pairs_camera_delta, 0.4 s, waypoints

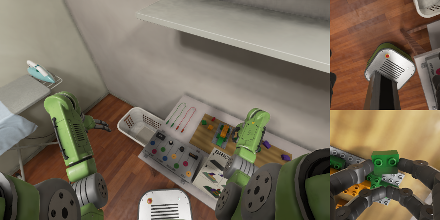R 453 183 851, 1 58 81, -13 81 -58, 25, tips 18 -19 146, 18 21 146, -18 5 141, -18 -4 140. L -357 127 669, 0 58 81, 81 -47 34, 126, tips 18 74 147, 18 -74 147, -18 -74 147, -18 74 147. Base. Camera 901, 0 -58 -81

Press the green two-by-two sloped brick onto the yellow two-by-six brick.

R: position x=-43 y=-8 z=+6 rotation rx=-0.2 ry=-22.7 rz=-30.9 grip=-15 thumb thumb_x=+0 thumb_y=+31 thumb_z=-16 index index_x=+0 index_y=-44 index_z=-26 middle middle_x=+0 middle_y=-26 middle_z=-17 ring ring_x=+0 ring_y=+24 ring_z=-16 | L: position x=+0 y=+0 z=+0 rotation rx=+0.0 ry=+0.1 rz=+0.0 | base forward=+0 left=+0 turn_left=+0.0
